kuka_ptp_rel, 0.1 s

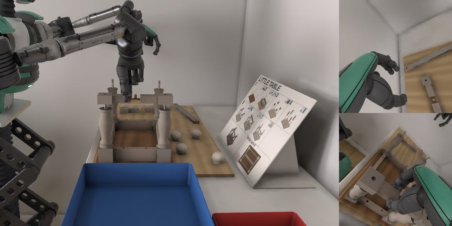R joints 90 67 -70 107 119 -78 -53, 441 -195 240, 4 0 -100, -4 100 0, 23, tips 16 29 126, 21 67 128, 4 67 127, -10 40 66, -21 39 60. L joints 115 79 -88 99 73 -79 39, 532 443 305, -1 0 -100, -94 -34 1, 54, tips 15 -12 124, 23 -81 126, 6 -81 125, -10 -40 66, -22 -39 60. Torso joints 234. Base. Camera 464 -1143 459, 11 96 -27, 99 -10 4

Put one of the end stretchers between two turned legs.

R: PTP_REL {A1 -0.23, A2 0.15, A3 -0.05, A4 0.21, A5 -0.10, A6 0.22, A7 -0.08}
R: GRIP(8.1)
